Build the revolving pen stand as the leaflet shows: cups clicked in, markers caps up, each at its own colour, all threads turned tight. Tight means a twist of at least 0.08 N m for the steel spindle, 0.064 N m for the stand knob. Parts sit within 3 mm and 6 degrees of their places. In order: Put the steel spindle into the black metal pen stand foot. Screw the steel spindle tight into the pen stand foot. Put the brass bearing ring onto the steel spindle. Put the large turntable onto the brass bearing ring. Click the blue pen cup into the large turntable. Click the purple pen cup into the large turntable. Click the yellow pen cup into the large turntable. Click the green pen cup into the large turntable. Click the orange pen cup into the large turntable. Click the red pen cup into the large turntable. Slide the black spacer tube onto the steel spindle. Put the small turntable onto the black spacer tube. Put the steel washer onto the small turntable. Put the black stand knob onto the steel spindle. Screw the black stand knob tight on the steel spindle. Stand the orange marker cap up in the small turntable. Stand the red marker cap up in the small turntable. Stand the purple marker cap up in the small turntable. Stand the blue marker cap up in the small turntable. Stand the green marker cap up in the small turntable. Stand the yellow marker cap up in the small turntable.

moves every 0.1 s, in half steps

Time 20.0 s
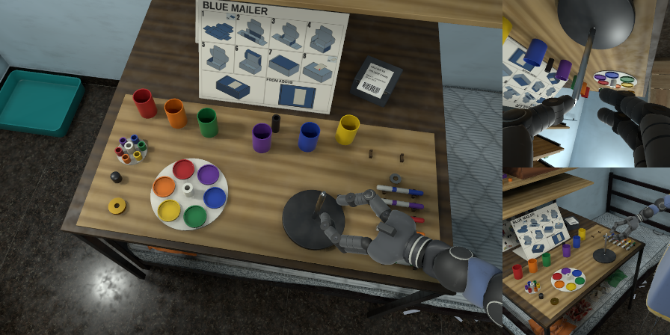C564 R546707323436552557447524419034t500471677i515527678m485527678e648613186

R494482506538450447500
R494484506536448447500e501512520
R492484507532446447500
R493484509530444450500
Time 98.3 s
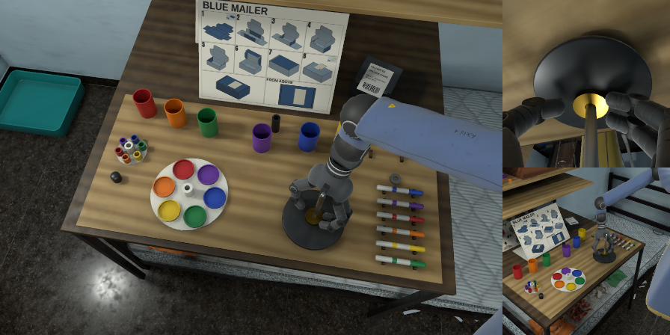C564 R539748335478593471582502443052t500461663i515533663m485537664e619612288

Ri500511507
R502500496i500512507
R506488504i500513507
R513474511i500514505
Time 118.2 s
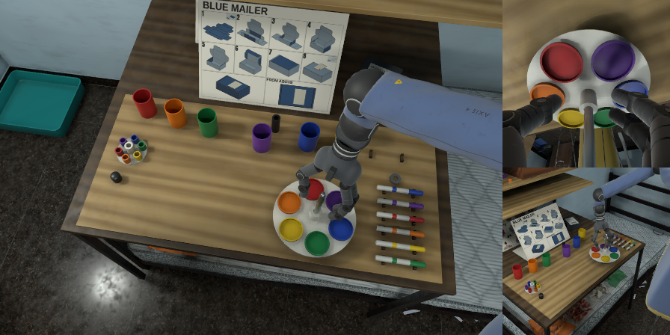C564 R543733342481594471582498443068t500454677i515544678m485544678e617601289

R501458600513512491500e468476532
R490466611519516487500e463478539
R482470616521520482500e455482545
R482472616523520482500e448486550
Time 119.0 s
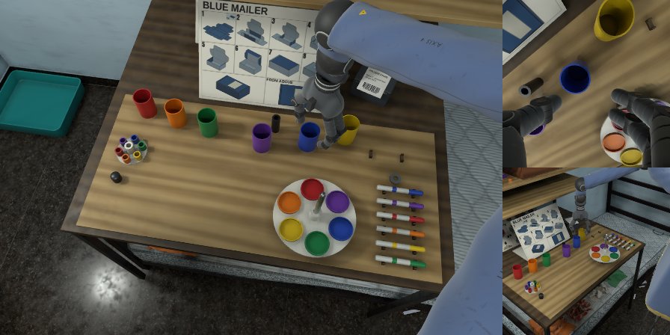C564 R539722388497600497566500425068t500454677i515544678m485544678e598593307

R493488539508504493500
R497494514
hold
hold
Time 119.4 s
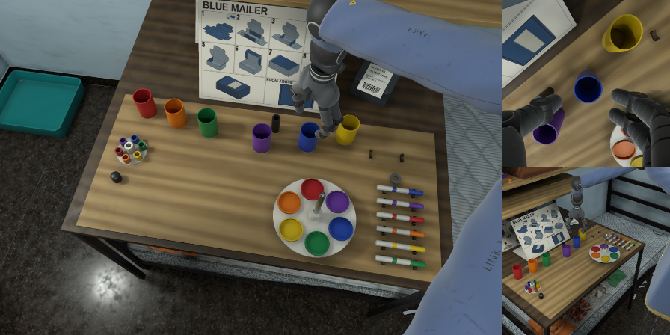C564 R539721394499600500565500424068t500454677i515544678m485544678e594592309

R498500496
R500522498
R504544502
R502554502500502498500
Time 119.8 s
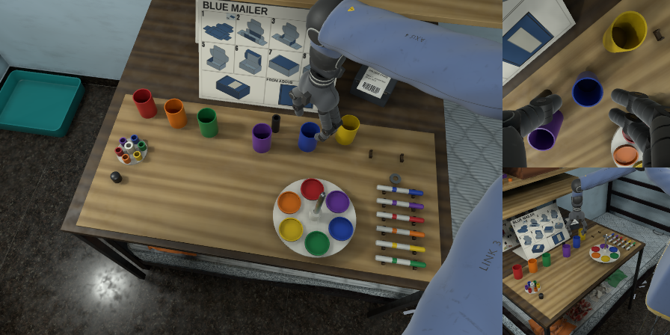C564 R539726394500600500565500424068t500454677i515544678m485544678e594595310

R500552500
R500544498502500500500
R500530496
R498514496
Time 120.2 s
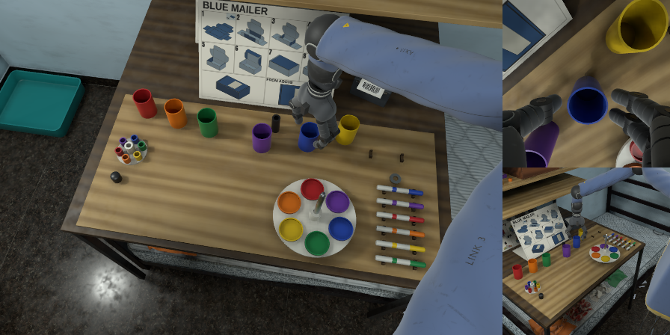C564 R540736394500600500564500424068t500454677i515544678m485544678e593601312

hold
hold
Rt500504500i500496500m500496500
Rt500505500i500495500m500495500
Rt500505500i500495500m500495500
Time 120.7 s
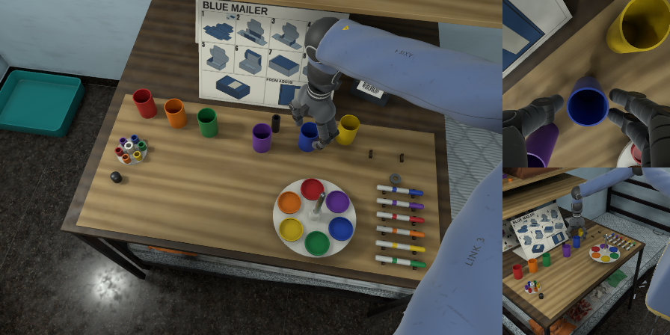C564 R540737394500600500565500424061t500458677i515541678m485541678e593602312

Rt500505500i500495500m500495500
Rt500505500i500495500m500495500
Rt500505500i500495500m500495500
Rt500506500i500495500m500495500
Rt500502500i500495500m500494500
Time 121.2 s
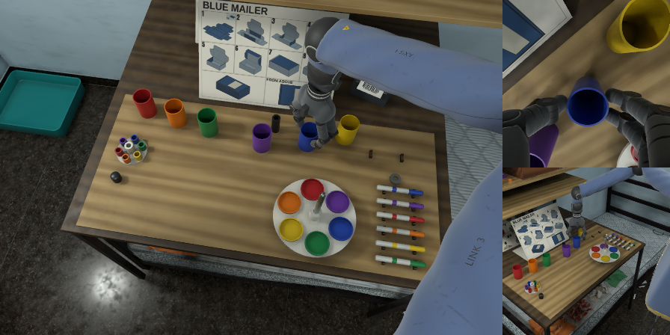C564 R540737394500600500565500424049t500463677i515535679m485535679e593602312

Rt500504499i500497499m500497499
Rt500511497i500492498m500492498
Rt500518495i500488497m500488497
Rt500519495i500487497m500487497
Rt500519495i500486497m500485497
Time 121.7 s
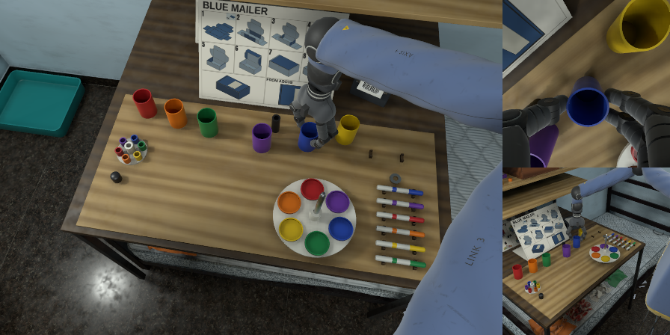C564 R540737394500600500565500424047t500465676i515534678m485534678e593602312

hold
Ri500485496m500485496
hold
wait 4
R500492496
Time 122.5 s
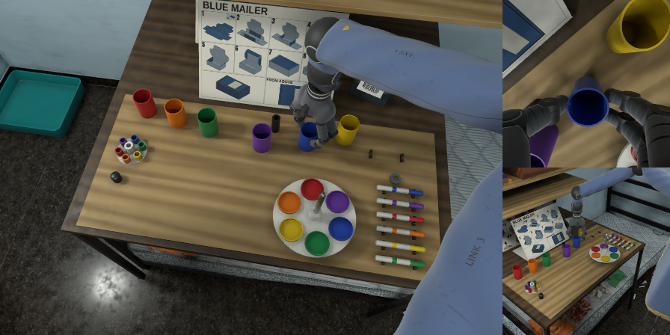C564 R540737394500600500565500424047t500465676i515534678m485534678e593602312

R500474494
R501452486e509476489
R505436464500504500500e522466476
R512428439500506500500
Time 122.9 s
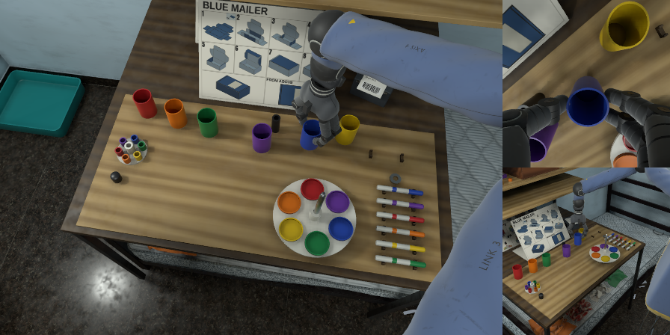C564 R541728390500600500564500423047t500465676i515534678m485534678e597596308

R520432414500506500500
R523440400498508500500
R524458392498508500500e563488431
R524472388498508500500e563494427
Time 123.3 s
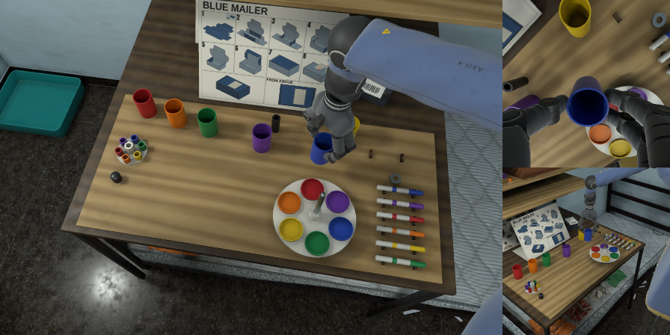C564 R545716370500600502559501419047t500465676i515534678m485534678e612590292

R525488384496510500500e563506425
R525500382496510500500e561516423
R526508386498508500500e557522424
R526514388498508500500e554526422
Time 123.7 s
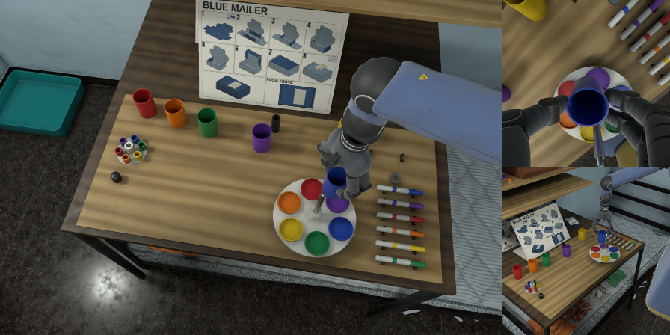C564 R552716345500600501553501415047t500465676i515534678m485534678e626592274

R521518402498506500500
R516524417498504498500
R510530447
R504532472498502500500
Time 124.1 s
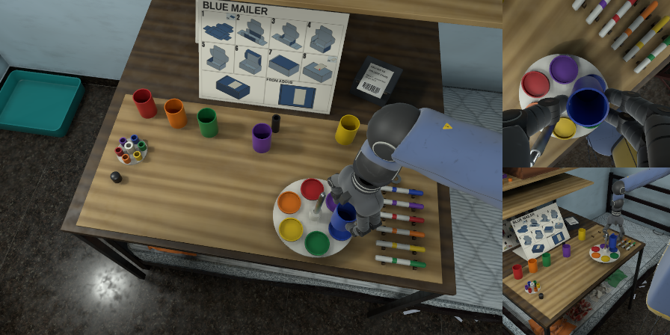C564 R556721327500600501551501414047t500465676i515534678m485534678e633598263

R501520486
R500506494498500500500
hold
hold
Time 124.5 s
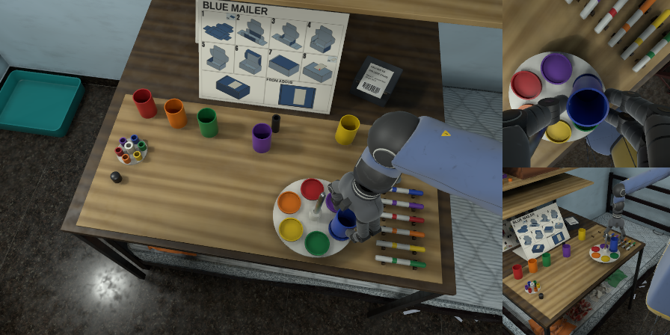C564 R556724326500600500550500413047t500465676i515534678m485534678e634600262

hold
R498500498
R498506498
R498508496
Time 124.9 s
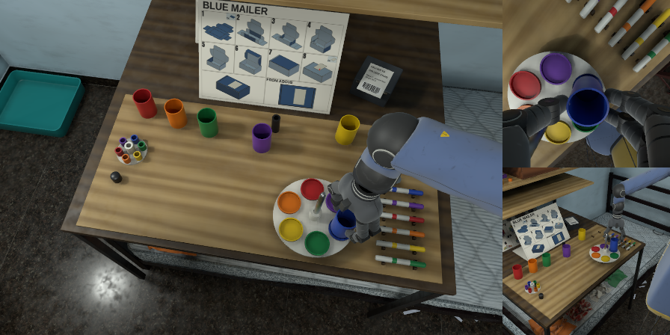C564 R556726326500600500550500413047t500465676i515534678m485534678e634600263

R498508496
R498508498
R498508498
R498508498
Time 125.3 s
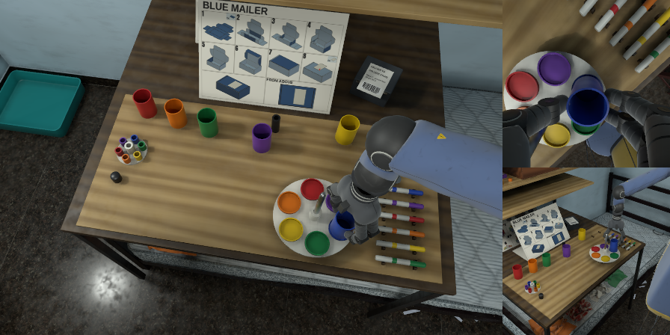C564 R556728325500600500550500413047t500465676i515534678m485534678e633601263

R498508498
R498508498
R498510498e498502502
R498496498e500504498
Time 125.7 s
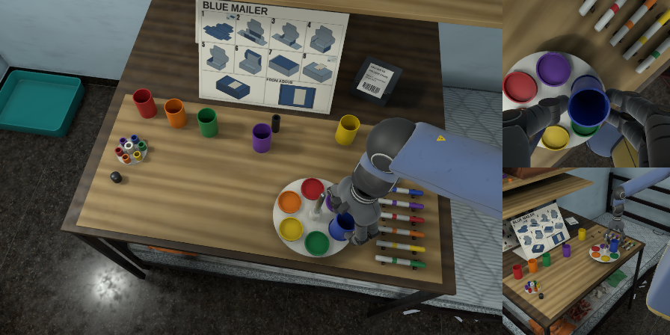C564 R556729325500600500550500413046t500466676i515535678m485535678e633601263

hold
hold
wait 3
R498496498
hold
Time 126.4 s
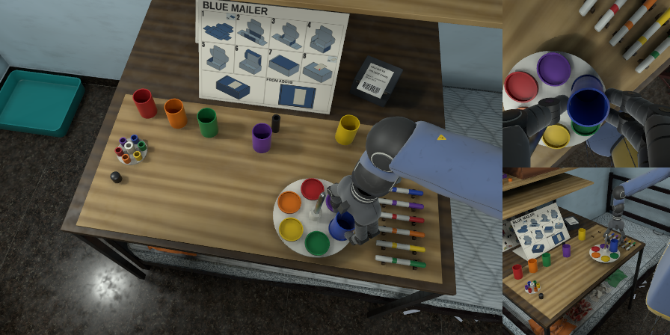C564 R556728325500600500550500413047t500466676i515535678m485535678e634602263

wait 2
R498498498t500511497i500490498m500490498
Rt500503500i500498500m500498500
Rt500499500i500501500m500501500
Rt500498500i500502500m500502500
Rt500497500i500503500m500503500
Rt500494500i500505500m500505500
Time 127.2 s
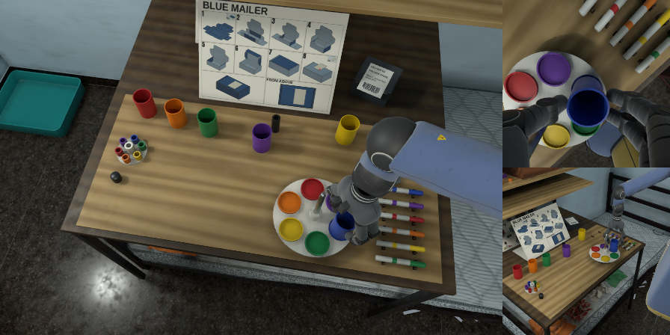C564 R556729325500600500550500413053t500462677i515538678m485538678e634602263

R498498498t500490500i500508500m500508500
Rt500492500i500506500m500506500
hold
Rt500499500
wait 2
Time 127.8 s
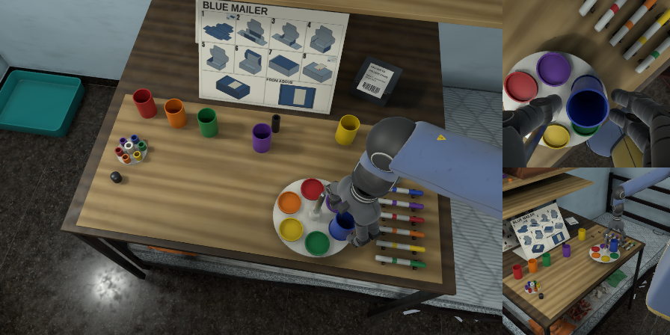C564 R556729325500600500550500413068t500454677i515544678m485544678e633602263

R498492498
R496476498
R496458500
R492448505500498500500
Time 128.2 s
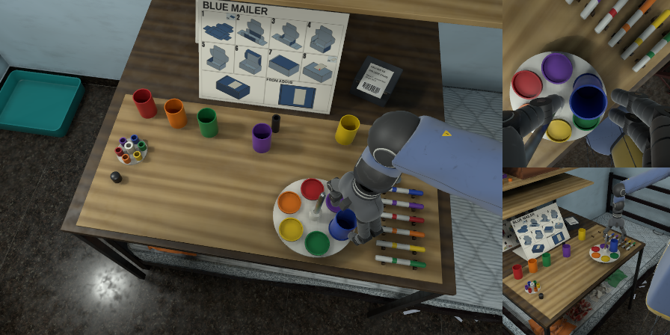C564 R556723326500600500550500413068t500454677i515544678m485544678e634600262

R485446513
R480444524500498500500e485470517
R472444532500496500500e482468525
R467440541
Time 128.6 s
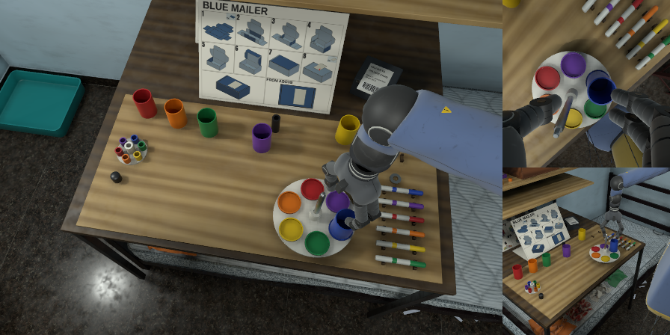C564 R551711332499600500552500415068t500454677i515544678m485544678e631594265

R461442547498496500500
R458444555500494500500
R451444564
R443452572500496500500e441452567
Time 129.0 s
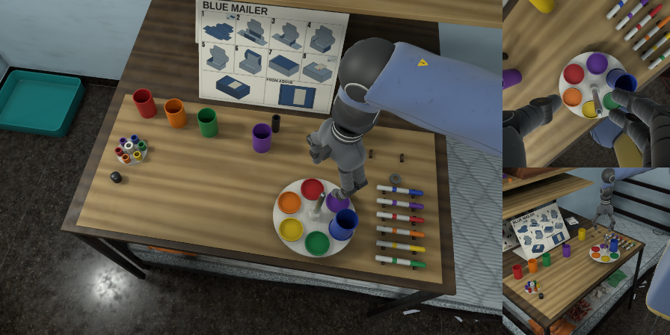C564 R541699345499600500555500416068t500454677i515544678m485544678e623587277

R436466579500494500500e425436574
R428478590500494500500e418452580
R425494596502494500500e416480584
R427516598502492500500e418502584
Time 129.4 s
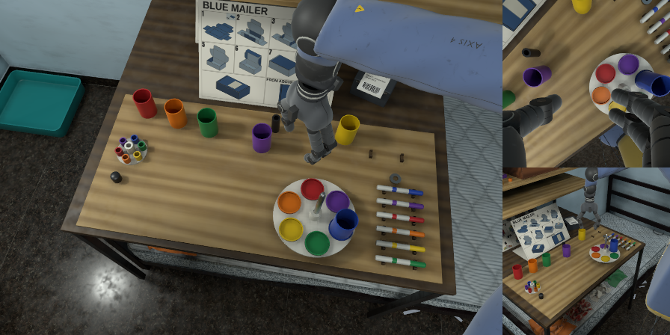C564 R526697366500600499559499419068t500454677i515544678m485544678e604576295

R429534596502492500500e416518584
R434556587502494500500e422534578
R439570577504494500500
R449572564504494502500e444564558
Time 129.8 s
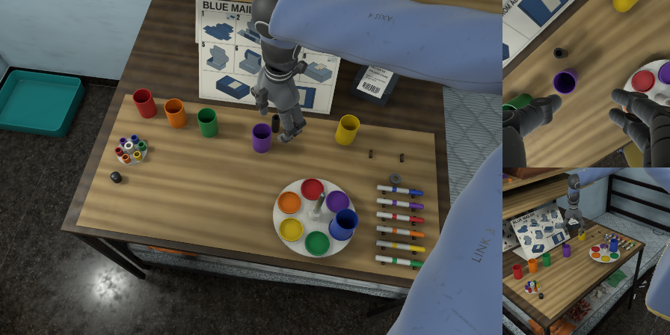C564 R512710385500600499563499422068t500454677i515544678m485544678e585581313

R458564551504496502500
R469552538
R478538528504498500500
R491518511
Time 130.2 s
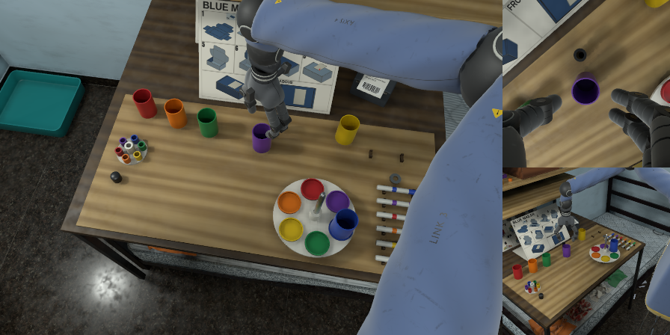C564 R506720394500600499565500424068t500454677i515544678m485544678e576590321

R496502500
hold
hold
hold
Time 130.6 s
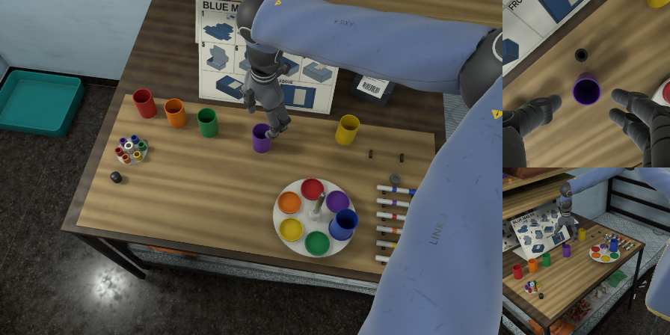C564 R506720394500600500565500424068t500454677i515544678m485544678e576591321

R498524498
R496548498
R498558498
R498554498
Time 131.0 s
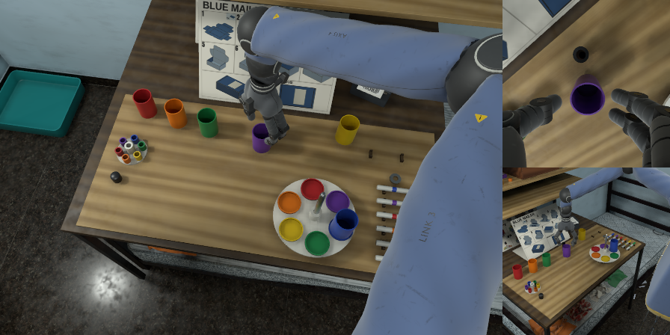C564 R506731394500600500565500424068t500454677i515544678m485544678e575596323

R498544498
R498532498
R500514496
R498502496500500500500
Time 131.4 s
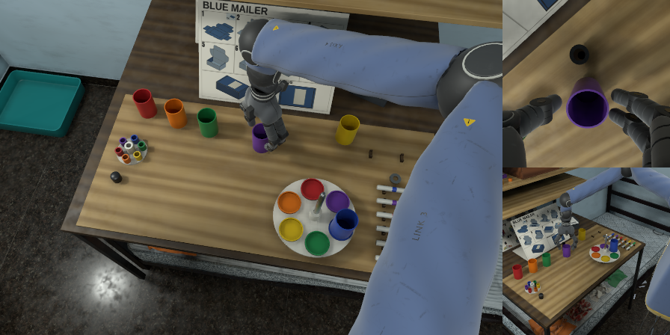C564 R506737394500600500565500424068t500454677i515544678m485544678e574601324

hold
hold
Rt500504500i500496500m500496500
Rt500505500i500495500m500495500
R500496498t500505500i500495500m500495500
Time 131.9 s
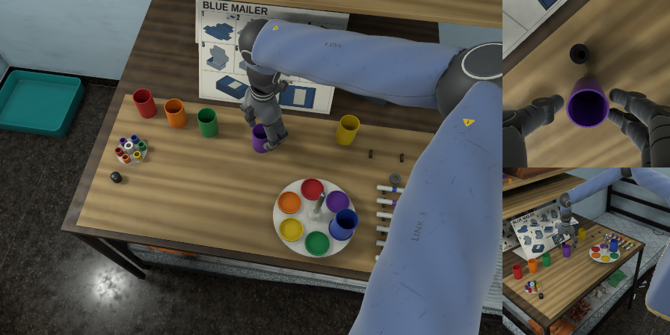C564 R506738394500600500565500424061t500458677i515541678m485541678e574601324

Rt500505500i500495500m500495500
Rt500505500i500495500m500495500
Rt500505500i500495500m500495500
Rt500505500i500495500m500495500
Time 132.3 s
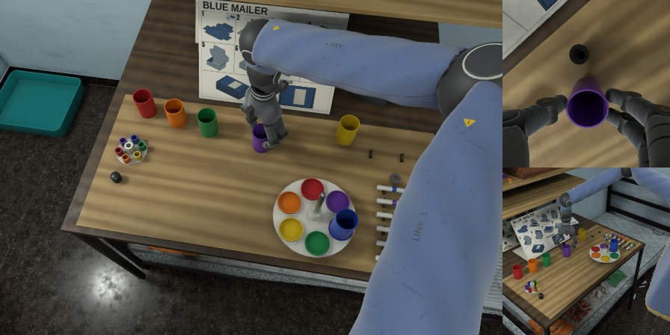C564 R506737394500600500565500424050t500463677i515535678m485536678e574601324

Rt500505500i500495500m500499500
Rt500501500i500499500m500499500
Rt500507498i500495498m500494498
Rt500514496i500490497m500488497
Rt500519494i500486496m500485496
Rt500518495i500487497
